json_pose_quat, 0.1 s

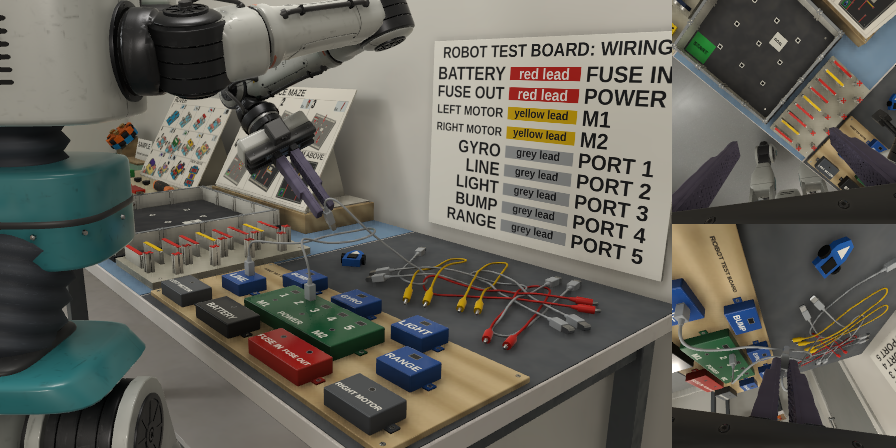R 281 -379 139, -44 -57 -69, 46 -81 37, 11. L 439 -42 330, 0 0 -100, 0 -100 0, 128. Base. Camera -709 -447 364, 97 4 -25, 4 -100 0
{"right": {"position": [0.281, -0.379, 0.139], "rotation": [0.260, 0.903, 0.173, -0.294], "gripper": 0.011}, "left": {"position": [0.439, -0.042, 0.330], "rotation": [0.000, 1.000, 0.001, 0.000], "gripper": 0.128}, "base": [0.000, 0.000, 0.000]}

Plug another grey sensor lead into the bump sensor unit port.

{"right": {"position": [0.270, -0.361, 0.128], "rotation": [0.188, 0.863, 0.271, -0.382], "gripper": 0.000}, "left": {"position": [0.439, -0.043, 0.330]}}
